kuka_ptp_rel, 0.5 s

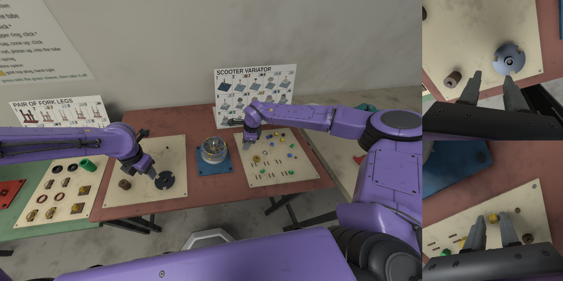R joints 104 50 60 100 72 83 -52, 510 -240 26, 0 0 -100, 97 -25 0, 28. L joints 146 40 30 130 -48 -64 -133, 389 190 101, 2 -1 -100, -51 -86 0, 42. Torso joints 702. Base. Head -9 53. Camera 124 -11 604, 60 -9 -79, -15 -99 0

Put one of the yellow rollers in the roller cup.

R: PTP_REL {A1 1.43, A2 0.66, A3 0.33, A4 0.56, A5 0.67, A6 1.24, A7 -0.91}
R: GRIP(0.0)
